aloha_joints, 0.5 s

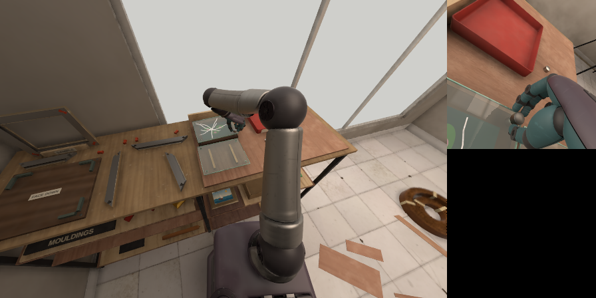R joints -2 40 26 76 -53 83 120, 602 61 71, 0 0 -100, 16 -99 0, 18, tips 15 29 125, 24 62 126, 6 63 125, -10 41 66, -21 39 60. Torso joints 591. Base. Camera 20 151 612, 64 -3 -77, -5 -100 0
[-0.034, 0.702, 0.460, 1.334, -0.916, 1.455, 2.093, 0.19, 0.015, 0.029, 0.125, 0.024, 0.062, 0.126, 0.006, 0.063, 0.125, -0.010, 0.041, 0.066, -0.021, 0.039, 0.060, 0.591, 0.000, 0.000, 0.000]

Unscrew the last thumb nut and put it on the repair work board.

[-0.051, 0.727, 0.446, 1.295, -0.893, 1.503, 2.136, 0.01, 0.017, 0.052, 0.116, 0.022, 0.049, 0.121, 0.006, 0.051, 0.120, -0.010, 0.041, 0.063, -0.020, 0.039, 0.057, 0.591, 0.000, 0.000, 0.000]
